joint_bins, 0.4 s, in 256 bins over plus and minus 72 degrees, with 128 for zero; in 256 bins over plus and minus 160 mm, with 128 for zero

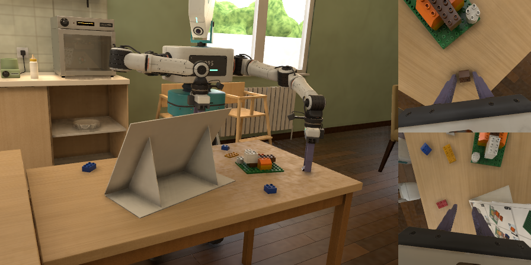R joints 99 46 -99 114 -85 85 -10, 410 -181 127, -1 0 -100, 97 -22 0, 46. L joints 86 15 -106 39 -79 76 -108, 630 207 19, 0 0 -100, -75 66 0, 50. Torso joints 272. Base. Camera 1562 -798 482, -85 46 -26, 46 88 4

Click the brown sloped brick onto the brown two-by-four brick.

128 128 128 128 128 128 128 92 128 128 128 128 128 128 128 0 128 128 128 128
